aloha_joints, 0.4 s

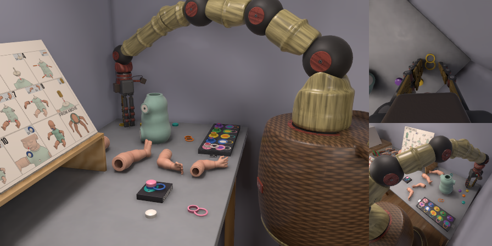R joints 38 58 15 46 0 61 -63, 661 -496 21, 0 0 -100, 42 -91 0, 48. Torso joints 245. Base. Camera 460 936 437, -3 -96 -29, -100 4 -1
[0.668, 1.014, 0.265, 0.801, 0.001, 1.060, -1.097, 0.36, 0.245, 0.000, 0.000, 0.000]

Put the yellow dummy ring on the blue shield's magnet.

[0.668, 1.018, 0.265, 0.798, 0.002, 1.060, -1.097, 0.19, 0.245, 0.000, 0.000, 0.000]
